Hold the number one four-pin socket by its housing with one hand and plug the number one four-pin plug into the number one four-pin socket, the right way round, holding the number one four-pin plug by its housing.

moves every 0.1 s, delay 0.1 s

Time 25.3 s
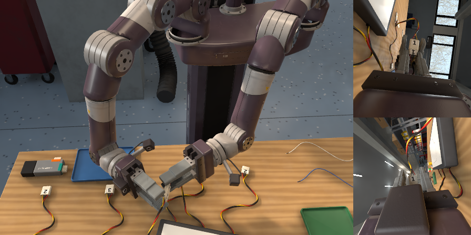C544 R491652337569489429513599498040e462592395 L490650347418507443489401503020e559589414

R496499504
R492500510500501500503
R486498517
R479495522500500500504
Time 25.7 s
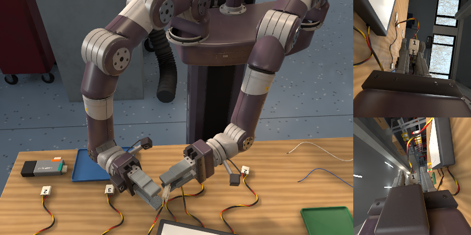C544 R488652339568490428513599498043e461592396 L490650347418507443489401503020e559589414

R474487523 L500499502498502498500
R472479523500499500503 L500500503496504495500
R476478520 L500502506493509489500
R483482514 L499504508490514483500
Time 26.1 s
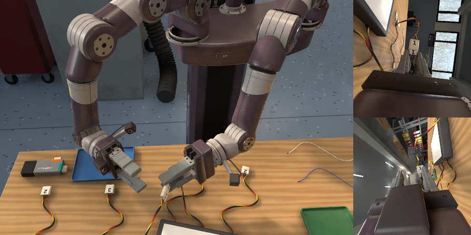C544 R477646348568490428513599498050e452587404 L490650348416510446483402508020e560589413

R490488508 L499507509488517479500
L499508510486519477500
L499508510485520476500
L500510509486520475500
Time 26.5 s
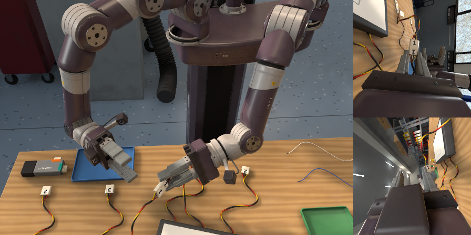C544 R473642351569490428513599498050e449583407 L489653351411526462462413530020e562585411

L501511510486520475500
L501511510486520476500
L502512509486519476500
L503514508486519476500
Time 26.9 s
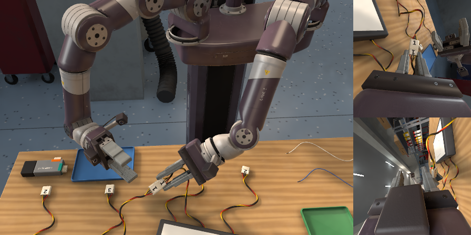C544 R473642351569490428513599498050e449583407 L488659355419556481447444563020e562581410

L503515508486519476500
L503516508486519476500
L504516506486517479500
L504515505488514482500
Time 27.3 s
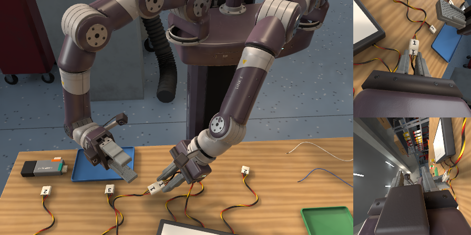C544 R473642351569490428513599498050e449583407 L489666357439578487454478586020e557581412

L503515505492511486500
L503514503494508490500
L503511503496505494500
L502507503498503496500
